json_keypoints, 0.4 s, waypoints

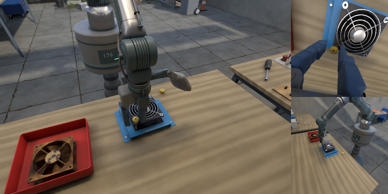R 708 -29 81, 0 -1 -100, 4 100 -1, 38. Camera 1027 -149 503, -67 30 -68, 40 92 1
{"arm": {"points": [708.2, -28.2, 200.6, 707.1, -57.9, 80.8, 709.5, -0.2, 80.4]}}

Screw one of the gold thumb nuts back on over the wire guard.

{"arm": {"points": [697.0, -34.4, 200.5, 718.4, -53.6, 80.5, 674.3, -16.4, 80.5]}}
